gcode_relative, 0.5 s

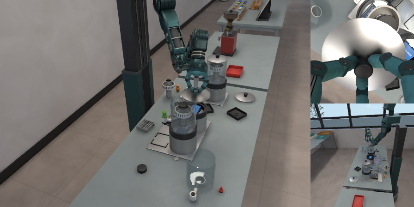R 363 -356 379, -2 0 -100, -18 98 1, 18, tips 0 -16 152, 16 9 152, -15 9 152. Base. Camera 633 -1422 1008, -35 77 -54, 92 38 -5

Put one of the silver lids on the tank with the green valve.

G91 G1 X-56.4 Y10.0 Z-28.9 A-0.5 B-1.2 C0.9 S3.5
M100 (index) -1.0 0.0 0.0
